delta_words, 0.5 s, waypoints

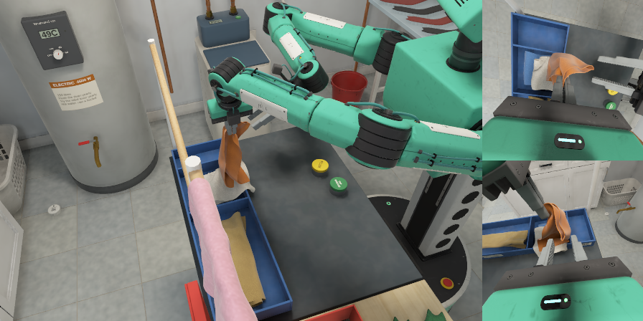R 4 729 876, -81 54 -23, -30 -4 95, 35. L -61 711 820, -3 98 22, 96 -3 28, 3. Base. Camera 923, -3 71 70, 100 5 0

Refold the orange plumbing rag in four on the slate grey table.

R left 27 down 14 near 6 tipnear 1 cw 1 close 1 L right 0 open 1 B500500500
